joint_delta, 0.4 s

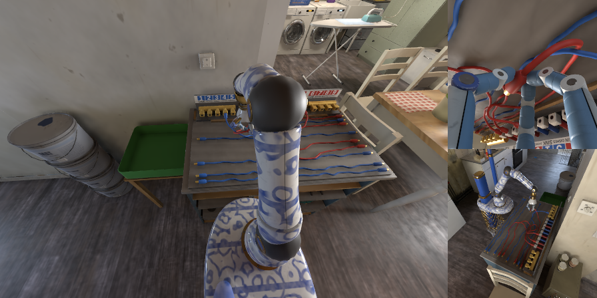R joints -19 24 -17 97 -7 60 -6, 527 -15 117, 2 -22 -98, 98 20 -2, 10, tips 0 -18 145, 9 8 141, 0 9 140. Torso joints 495. Base. Head -4 53. Camera 14 146 651, 60 -4 -80, -7 -100 0

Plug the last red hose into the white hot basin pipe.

R607452563558488402119530t500539469i464477459m530474459 B500500500
